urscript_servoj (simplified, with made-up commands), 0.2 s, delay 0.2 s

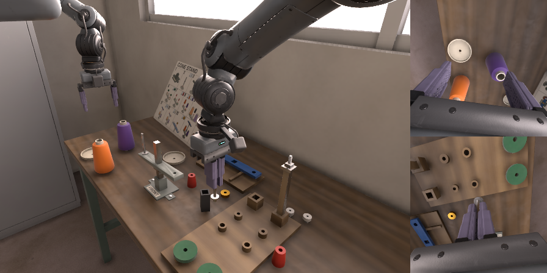R joints 77 41 -121 117 -61 -26 71, 314 -209 154, 1 -4 -100, -100 -4 0, 7. L joints 73 80 -116 128 -56 -27 33, 244 360 184, 0 0 -100, 99 -13 0, 94. Torso joints 553. Base. Camera -9 -592 528, 54 70 -46, 80 -61 1
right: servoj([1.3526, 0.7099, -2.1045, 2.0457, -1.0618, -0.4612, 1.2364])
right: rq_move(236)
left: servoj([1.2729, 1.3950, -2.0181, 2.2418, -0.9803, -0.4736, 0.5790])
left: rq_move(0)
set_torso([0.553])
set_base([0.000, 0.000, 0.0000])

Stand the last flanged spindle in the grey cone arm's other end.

right: servoj([1.3882, 0.4217, -2.0489, 2.0975, -1.2456, -0.4146, 1.6245])
right: rq_move(255)
left: servoj([1.2720, 1.3941, -2.0187, 2.2397, -0.9778, -0.4736, 0.5771])
set_base([0.000, 0.000, -0.0001])
